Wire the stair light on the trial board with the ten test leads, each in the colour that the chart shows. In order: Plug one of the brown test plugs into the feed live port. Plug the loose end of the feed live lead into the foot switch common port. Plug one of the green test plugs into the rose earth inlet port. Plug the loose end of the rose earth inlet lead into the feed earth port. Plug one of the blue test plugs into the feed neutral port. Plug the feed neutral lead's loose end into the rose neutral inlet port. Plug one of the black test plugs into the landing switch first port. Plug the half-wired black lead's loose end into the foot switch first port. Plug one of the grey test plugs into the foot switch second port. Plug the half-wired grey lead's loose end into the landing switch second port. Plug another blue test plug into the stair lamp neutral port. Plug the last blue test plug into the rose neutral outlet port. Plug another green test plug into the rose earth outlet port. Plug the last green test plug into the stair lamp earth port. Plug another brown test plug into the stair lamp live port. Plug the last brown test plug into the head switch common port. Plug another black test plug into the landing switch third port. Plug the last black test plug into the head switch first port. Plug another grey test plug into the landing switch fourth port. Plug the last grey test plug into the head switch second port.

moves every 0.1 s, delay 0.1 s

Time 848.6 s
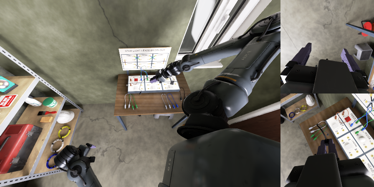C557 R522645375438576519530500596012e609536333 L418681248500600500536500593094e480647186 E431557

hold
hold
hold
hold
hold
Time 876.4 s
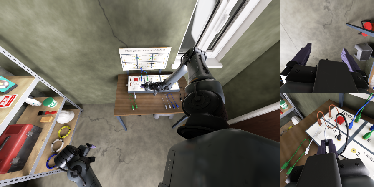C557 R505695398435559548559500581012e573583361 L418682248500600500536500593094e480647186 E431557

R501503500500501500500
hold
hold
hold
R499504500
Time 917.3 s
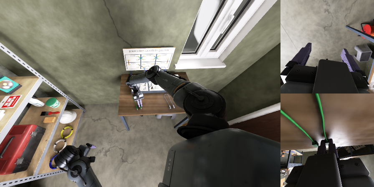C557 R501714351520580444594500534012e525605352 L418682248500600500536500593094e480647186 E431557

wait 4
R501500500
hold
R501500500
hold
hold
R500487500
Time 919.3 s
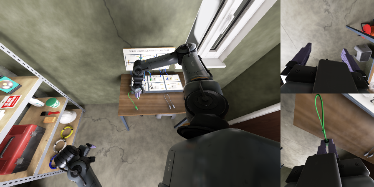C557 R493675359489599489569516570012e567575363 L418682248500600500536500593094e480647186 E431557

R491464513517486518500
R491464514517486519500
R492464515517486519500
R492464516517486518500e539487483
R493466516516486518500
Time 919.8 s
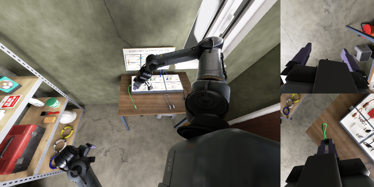C557 R488654367455589513543508590012e589565356 L418682248500600500536500593094e480647186 E431557

R494472513514488515500
R497479510511492511500
R497489505505496506500
R499496502501498502500
hold
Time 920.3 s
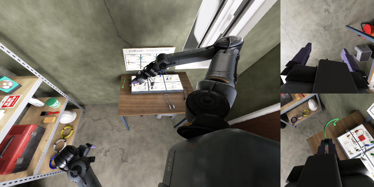C557 R486645372439577519529500596012e598562350 L418682248500600500536500593094e480647186 E431557

hold
hold
B498499500
B491496500
B481492500
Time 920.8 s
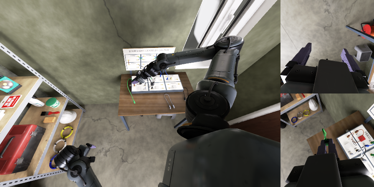C557 R486645372439577519529500596012e597562350 L417681248500600500536500593094e479647186 E431557

B471487500
B462483500
B454480500
B448477500
B444475500
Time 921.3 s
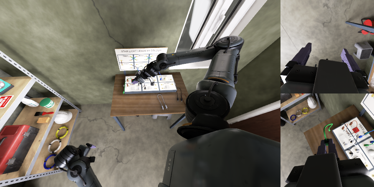C557 R486645372439577519529500596012e595562350 L418681248500600500536500593094e477647186 E431557

B442474500
B441474500
B442475500
B445476500
B449478500
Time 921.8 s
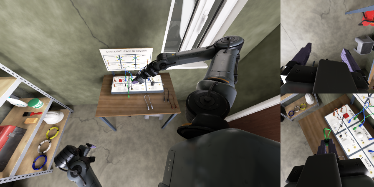C557 R487645372439577519529500596012e595562350 L418682248500600500536500593094e477647186 E431557

B456480500
B464484500
B473488500
B483493500
B493497500
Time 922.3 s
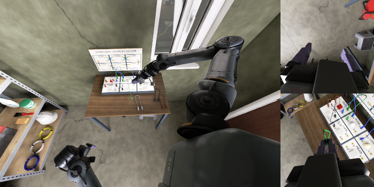C557 R487645372439577519529500596012e597562350 L418682248500600500536500593094e480647186 E431557

hold
R498500500
hold
hold
hold
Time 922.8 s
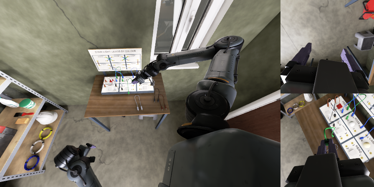C557 R486645372439577519529500596012e598562350 L418682248500600500536500593094e480647186 E431557

hold
hold
hold
hold
hold
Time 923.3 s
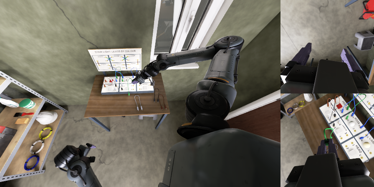C557 R486645372439577519529500596012e598562350 L418682248500600500536500593094e480647186 E431557

hold
hold
hold
hold
hold
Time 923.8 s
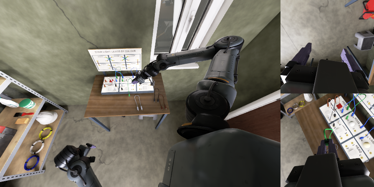C557 R486645372439577519529500596012e598562350 L418682248500600500536500593094e480647186 E431557

hold
hold
hold
hold
R497512503501500502500
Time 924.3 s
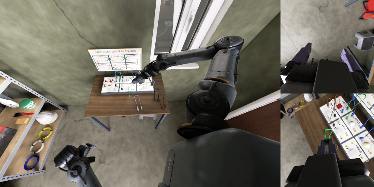C557 R486645372439577519529500596012e598562350 L418682248500600500536500593094e480647186 E431557

R495525507501500503500
R493533510501500504500
R492536512501501505500
R492536516502502505500
R492535522502502505500
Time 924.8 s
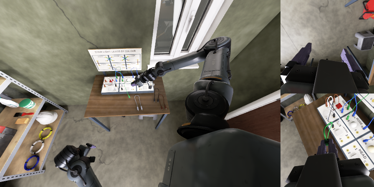C557 R482664379433571522531500595012e589567356 L418682248500600500536500593094e480647186 E431557

R491533532502504505500
R490530541502506505500
R490526547502508504500
R490524550502509504500
R490522552503509504500
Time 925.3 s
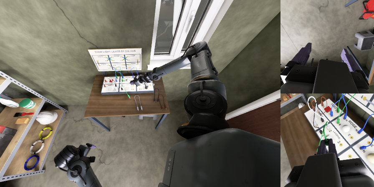C557 R476680403431564533542500591012e573577361 L418682248500600500536500593094e480647186 E431557

R491521552502509504500
R494521549502511504500
R499520543502513503500e470522500
R510520530501518502500
R518518518501522501500
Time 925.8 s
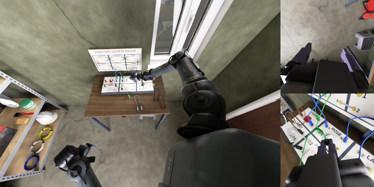C557 R477691425438559552564500577012e558589362 L418681248500600500536500593094e480647186 E431557

R517519508500517500500
R509517502500509500500
R504510501
hold
hold
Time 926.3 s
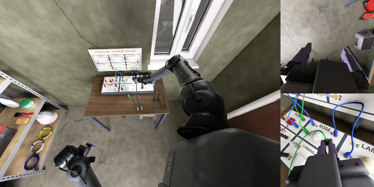C557 R481697426445559559573500568012e555593361 L418681248500600500536500593094e480647186 E431557

hold
hold
hold
R499500500
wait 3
R500504501500501500500
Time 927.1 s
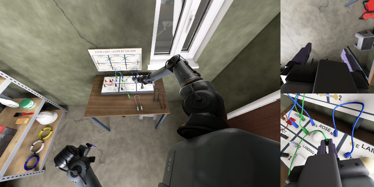C557 R481697427445559559573500568012e555593361 L418681248500600500536500593094e480647186 E431557

R500508501
R500509500
R500507500
hold
hold
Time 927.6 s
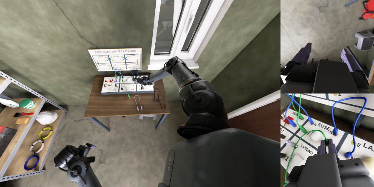C557 R480700427445559560574500568012e553596360 L418681248500600500536500593094e480647186 E431557

hold
R500507500
R500512500
R500513500
R500514500
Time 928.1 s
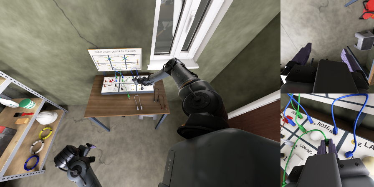C557 R480702427445558560574501568012e552598359 L418682248500600500536500593094e480647186 E431557

hold
hold
R500506499
R500503499
R500502499
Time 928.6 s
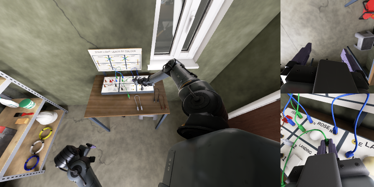C557 R480702427445558560574500568012e552598359 L418682248500600500536500593094e480647186 E431557

hold
hold
R500502499499500499510
R500502499499500499509
hold
hold
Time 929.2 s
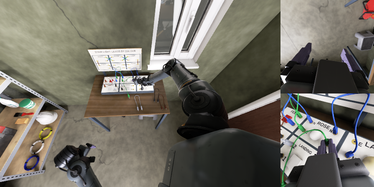C557 R480702427445559560574500567014e552598359 L418681248500600500536500593094e480647186 E431557

hold
R500501500500500500500
R504495497
R510487489
R513481483496498500507
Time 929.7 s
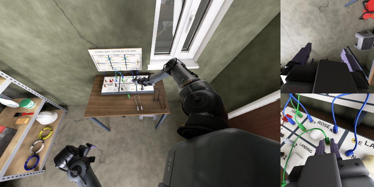C557 R482700424445559560574500567021e555595360 L418681248500600500536500593094e480647186 E431557

R510481477490494501500
R503485475484490503500
R498491477478487505500
R495494479476485505500
R495495480475485503500
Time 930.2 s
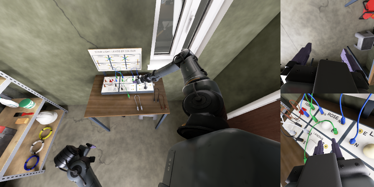C557 R484693412433569528559527576028e565585362 L418681248500600500536500593094e480647186 E431557

R494495478477488498500
R492494475481495491500e493490503
R491495474488503485500e494486503
R491497476498510479500
R493500478503513476500
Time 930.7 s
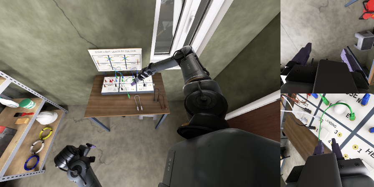C557 R480691399448585505564535568028e563580363 L418682248500600500536500593094e480647186 E431557

R492500478504514475500
R489502479500514475500
R486505479494513477500
R485509481488510479500
R486512483482508482500e427512487
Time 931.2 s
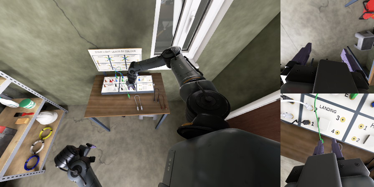C557 R474693388491599506587505550028e539583363 L418682248500600500536500593094e480647186 E431557

R487512486481506485500e427512479
R489508492485504489500e437515474
R493508494488504492500e446520470
R495506496491503494500e454522467
R495502498e473514479
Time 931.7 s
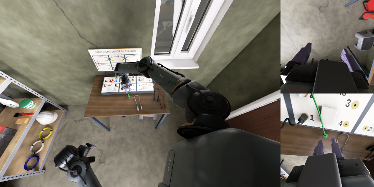C557 R469698383510597478591500541028e506592348 L418681248500600500536500593094e480647186 E431557

hold
hold
R501500501
hold
hold
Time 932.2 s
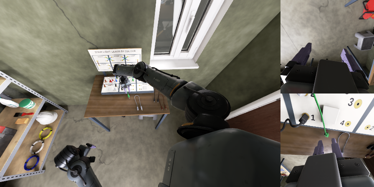C557 R469698382510597478591500541028e505593347 L418682248500600500536500593094e480647186 E431557

R498502498506504495500
R496505495515509489500
R493510491520511486500
R495514491522511485500
R500519494516509489500
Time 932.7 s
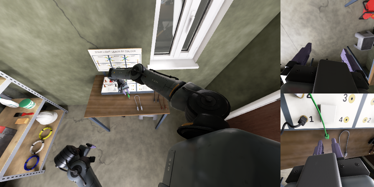C557 R467703379529596504593471521028e497597339 L418682248500600500536500593094e480647186 E431557

R505523498507504495500e484529468
R507521502
R506516503501500500472
R503510501
hold
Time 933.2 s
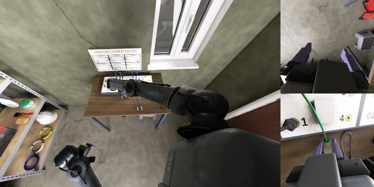C557 R469711379532595506593468517028e494607329 L418681248500600500536500593094e480647186 E431557

hold
hold
hold
hold
hold
R500493501e500496503
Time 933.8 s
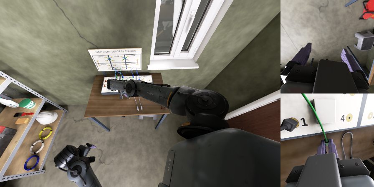C557 R469711379532595507593468518012e494607329 L418681248500600500536500593094e480647186 E431557

R501486501e504489512
R502483502e512481523
R506483505500498502500e529478541
R508483510501496505500e544479547
R510481515501495507500e547484541
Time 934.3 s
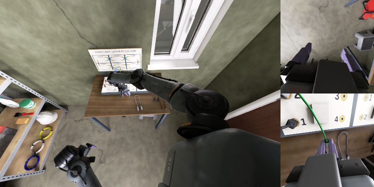C557 R472703382528596509594471520012e505598345 L418682248500600500536500593094e480647186 E431557

R511483517500495509500e549486533
R517485524498494515500
R523486531497494521500
R530484537498493525500
R531483539502492526500
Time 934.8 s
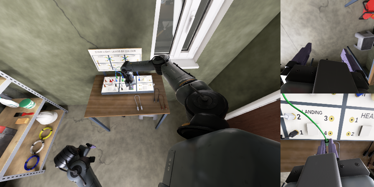C557 R482694397496600508595501531012e542589362 L418682249500600500536500593094e480647186 E431557

R531484539508491524500
R531486537514490521500
R529491531519488518500
R527495524521487515500
R524500518521487513500
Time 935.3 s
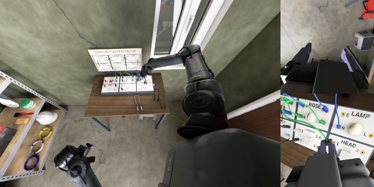C557 R499687416455584531579522557012e573577361 L418682248500600500536500593094e480647186 E431557

R522503515521486512500
R520505515521484511500
R519505519521484509500
R508508527519485505500
R496511535516488501500
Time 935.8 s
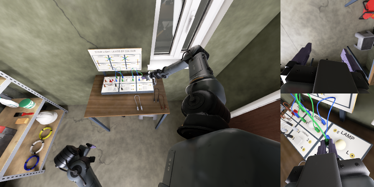C557 R507689427434563542559508581012e573582360 L418682248500600500536500593094e480647186 E431557

R484512534510493499500
R478512528
R480515519501500499500e471529495
R486516511
R492510505
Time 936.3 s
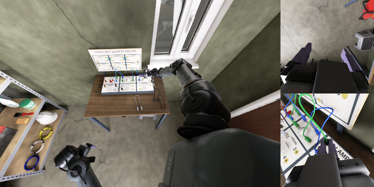C557 R498696440432559543553500585012e559600358 L418682248500600500536500593094e480647186 E431557

hold
hold
hold
hold
R500504500
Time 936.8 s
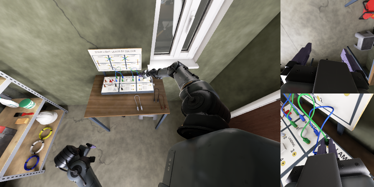C557 R497697440432559543553500585012e558602358 L418682248500600500536500593094e480647186 E431557

R500508501
R500510500
R500508499
R501505499
hold
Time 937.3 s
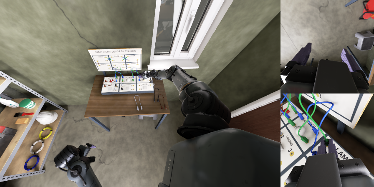C557 R497700440432559543553500585012e556607355 L418682248500600500536500593094e480647186 E431557

hold
R500507500
R500512500
R499513500
R500515499
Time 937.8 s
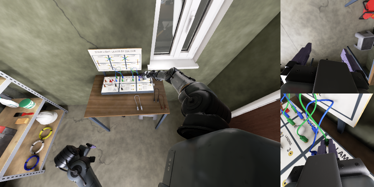C557 R497702440431558543553501585012e554612353 L418682248500600500536500593094e480647186 E431557

R500512499
R500511499
R499507499
R499503499
R500502499
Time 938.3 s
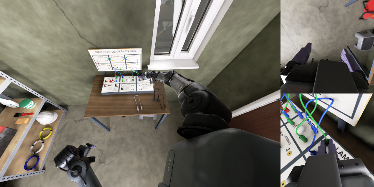C557 R497702440431558543553500585012e554612353 L418682248500600500536500593094e480647186 E431557

hold
hold
hold
R500502499499500500510
R500502499499500500509
R500502499499500499500
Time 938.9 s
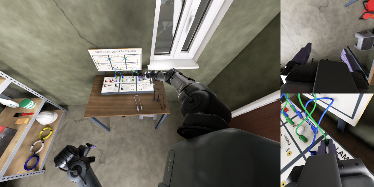C557 R497702440431558543553500585012e554612353 L418681248500600500536500593094e480647186 E431557

hold
R501498500
R508491496e510479511
R516484491500500500507
R525481487
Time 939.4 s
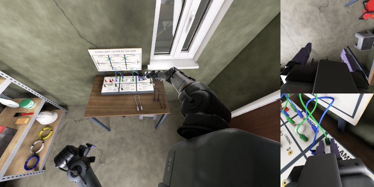C557 R499701439432559543553500585021e558603357 L418681248500600500536500593094e480647186 E431557

R529481481499500499500
R534483472496501497500
R535485464493503494500
R528489455489505491500
R518491446485506490500
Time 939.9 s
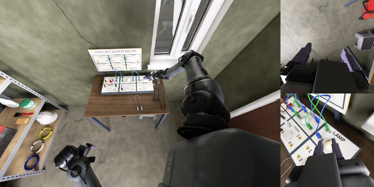C557 R517691424438567541557502582028e578577360 L418682248500600500536500593094e480647186 E431557

R511493442483507489500
R510493442483507489500
R511493442483507489500
R512494443482508488500
R515496447480509487500
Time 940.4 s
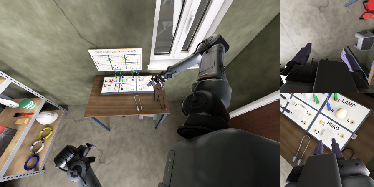C557 R524687393458588524569513571028e589561355 L418682248500600500536500593094e480647186 E431557

R520498451478510486500
R524500457477510485500e504499498
R526501461477510484500
R528503466478510484500
R529506470479510485500
